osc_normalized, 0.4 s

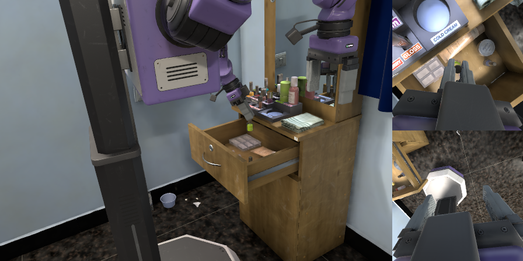R 366 -214 919, 0 0 -100, 0 -100 0, 94. L 409 255 687, 38 -28 -88, -60 -80 0, 14. Base. Camera -116 -764 1159, 26 87 -41, 94 -33 -9

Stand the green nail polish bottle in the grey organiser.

[0.000, 0.000, 0.000, 0.000, 0.000, 0.000, -1.00, 0.195, 0.269, 0.451, 0.002, 0.002, 0.215, 0.99, 0.000, 0.000, 0.000]
